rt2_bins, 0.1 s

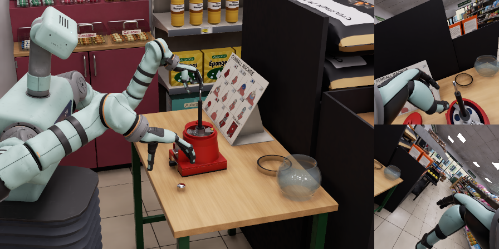R 468 -307 411, 19 12 -97, 96 16 21, 81, tips 13 -10 103, 18 89 104, 3 90 105. L 480 470 295, 30 -31 -90, -84 -54 -10, 21, tips 13 -16 105, 13 -62 105, 6 -37 58. Base. Camera 591 -1439 1037, -7 90 -42, 100 7 0

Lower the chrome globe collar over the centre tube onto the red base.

0 128 128 128 128 128 128 0 128 128 128 128 128 128 128 128 128 139 122 141 136 125 115 189 128 128 128 128 128 128 128 128 128 128 128 128
